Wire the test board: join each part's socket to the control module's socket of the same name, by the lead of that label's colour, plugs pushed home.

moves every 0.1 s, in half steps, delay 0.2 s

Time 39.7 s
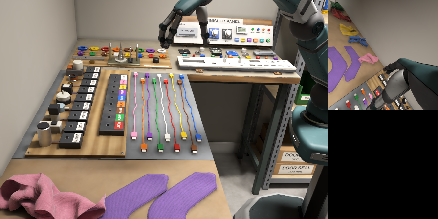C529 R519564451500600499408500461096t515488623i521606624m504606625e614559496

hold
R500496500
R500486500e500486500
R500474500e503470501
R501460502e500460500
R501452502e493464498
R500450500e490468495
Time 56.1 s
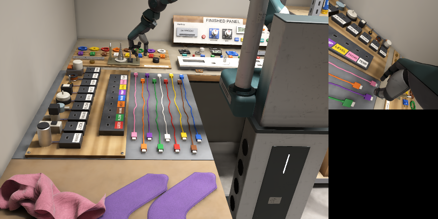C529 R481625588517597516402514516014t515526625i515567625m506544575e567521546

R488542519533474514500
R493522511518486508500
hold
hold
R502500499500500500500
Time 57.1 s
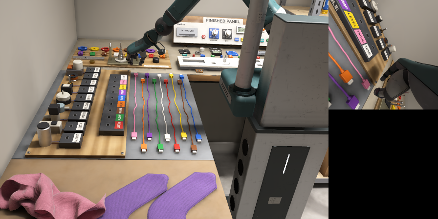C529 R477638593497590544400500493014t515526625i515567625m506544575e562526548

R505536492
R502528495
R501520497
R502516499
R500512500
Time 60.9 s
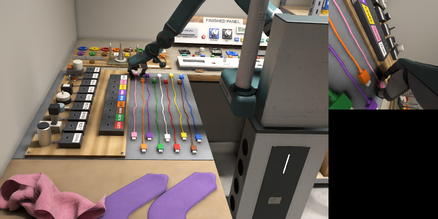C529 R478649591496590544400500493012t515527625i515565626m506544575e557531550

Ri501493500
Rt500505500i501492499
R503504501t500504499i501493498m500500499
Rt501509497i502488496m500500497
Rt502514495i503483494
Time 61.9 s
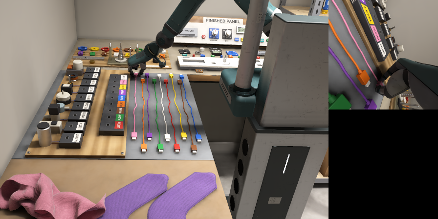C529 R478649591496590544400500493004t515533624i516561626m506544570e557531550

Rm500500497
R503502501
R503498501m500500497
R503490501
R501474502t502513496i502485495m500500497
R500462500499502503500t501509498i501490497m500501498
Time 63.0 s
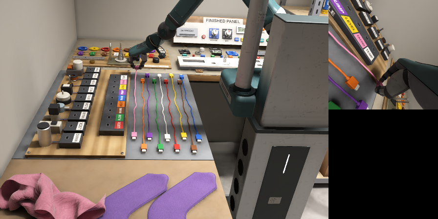C529 R479637590493594534401490508006t515532625i516560626m506545563e564524547

R504484492472532527500
R505484492471532526500
R505484492469532526500
R505484490470530528500
R507486489470530528500
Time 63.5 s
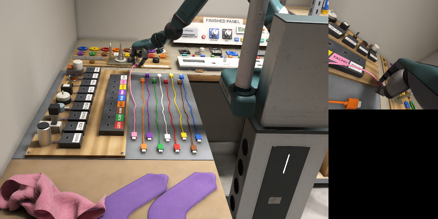C529 R479633586476596513414473543006t515532625i516560626m506545564e567521546

R507486489468528529500
R505484490468528529500
R505486490468526529500
R505486490466526530500
R505486490467524531500
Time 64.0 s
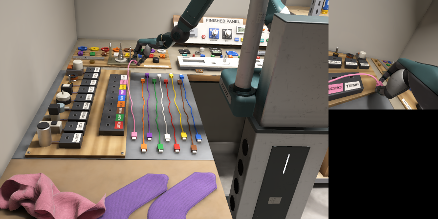C529 R479629583452587494437470571006t515532625i516560626m506545564e569520546

R507488489467524531500
R507490489464522530500
R504488488464520530500
R504488488464520530500
R504488488464518530500
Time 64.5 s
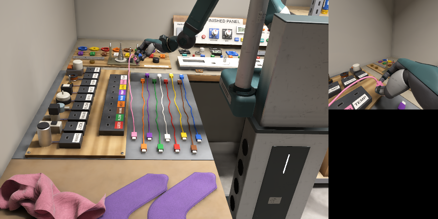C529 R480625580429569483460480589006t515532625i516560626m506545564e569520545

R505492490469514526500
R504494492475510520500
R502496495485506512500
hold
hold
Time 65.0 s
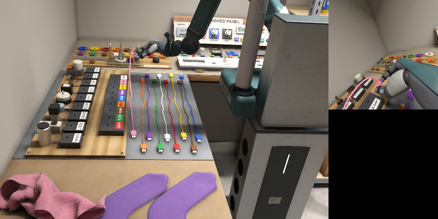C529 R480621577413544478475499597006t515532625i516560626m506545564e567521545

Rt503509498
hold
hold
hold
hold
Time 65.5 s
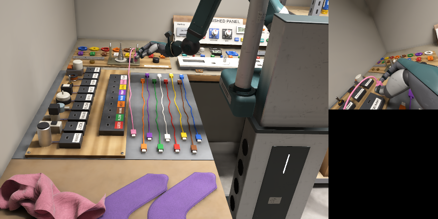C529 R480621577413544478475499597006t516532625i516561626m506545564e567521545

hold
Rt500509497
B492500501
B478500502
B463500503
B451500504
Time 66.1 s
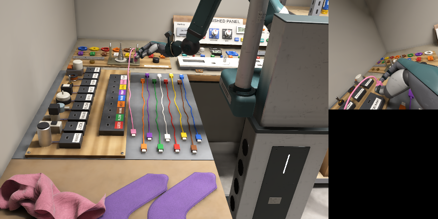C529 R480622576413544478475500597005t516532625i516561626m506545564e567521544

B445500505
B445500505
R500500500 B451500505
B462500504
B478500502
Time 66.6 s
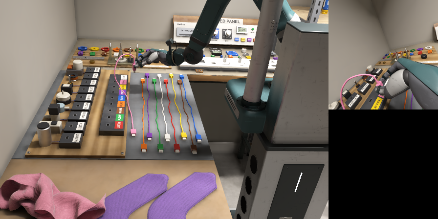C529 R481621545413544477474499596005t516532624i516561626m506545564e568521513

hold
hold
hold
hold
hold
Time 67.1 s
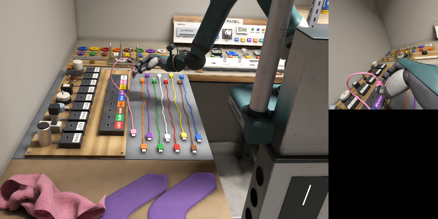C529 R481622537413544476473499596005t516532624i516561626m506545564e568521508

hold
R499500520500504500500
R497500539501506502500
R497500563501510502500
R495498580501514502500
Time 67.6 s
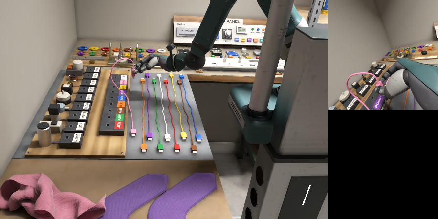C529 R481621539413544477474499597005t516532624i516561626m506545564e568521508

R496500589501514502500
R497500591501514504500i501490497
R497500591501514504500t501510497i501488496
R498500588501514502500t501512497i502487496m500500499
R499500579501512502500t501513496i502486495
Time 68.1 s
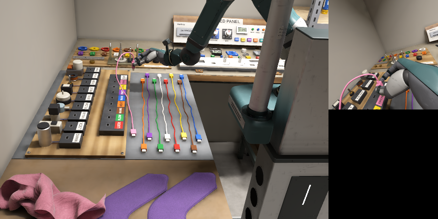C529 R479621559410542487485498599005t516532624i516561626m506545564e567525516

R499498562501508502500t502515496i503485495
R502500533t501514496i502486495
R503500514502502499500t501509498i501491498
R503498503i501492498
Rm500500501
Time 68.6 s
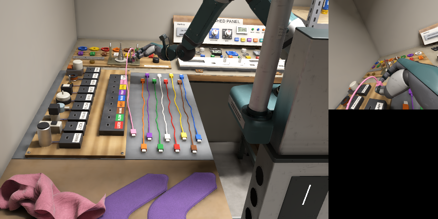C529 R478621576409541496494497600005t516532625i516560626m506545563e567529522

hold
Rt501508498i501491497
R500500500
hold
B495500500
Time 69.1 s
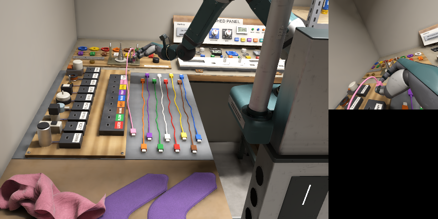C529 R478621577409541496494497600006t515532625i516560626m507545564e567529523

B483500500
B468500500
B455500500
B447500499
B444500499
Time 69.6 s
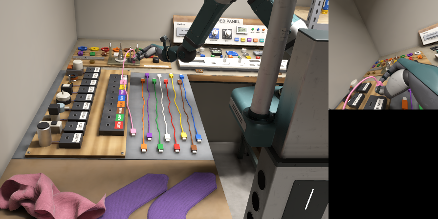C529 R479621568409541496494497600006t515532625i515560626m507545564e568529511

B447500499
B457500499
B471500499
B487500499
hold
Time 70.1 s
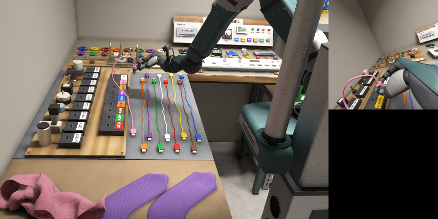C529 R482621543409541497495497600006t516532625i515560626m507545564e570529489

hold
hold
hold
hold
hold
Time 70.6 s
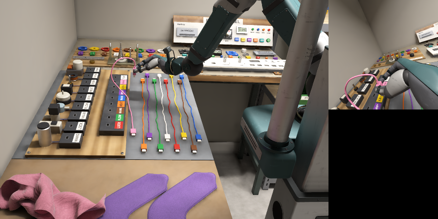C529 R482621541409541497495497600006t516532625i515560626m507545564e570529486

R483500534500504500500
R466500570500506500500
R461504585497508499500t501510497i502491497
R465502579t501511497i502489497
R480500550500504500500t501512496i502488496m500500499
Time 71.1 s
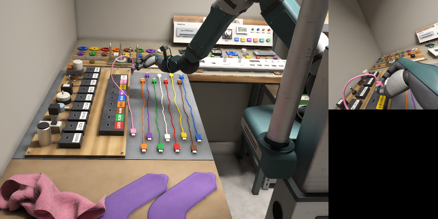C529 R477622550409541499497497600006t516532625i515560626m507545564e568534490

R495500521t501513496i502486496
Rt501512497i502487496
Rt501508498i501491497
hold
Rm500500501
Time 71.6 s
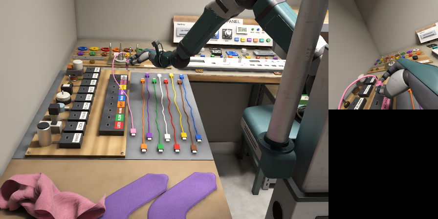C529 R473622558409541501500498600005t515533625i516560626m507545563e567537492

hold
hold
R491514499
R480528499500498500500
R469540497500496500500
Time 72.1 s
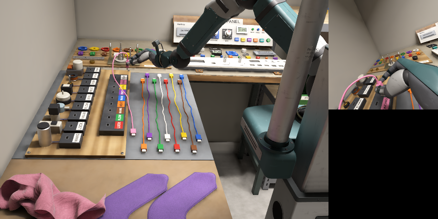C529 R473622559409541501500498600006t516532625i515560626m507545564e566538493

R463544497
R464536496501496502500
R470522498t500509497
R476510498500498500500t500509498
R480506499
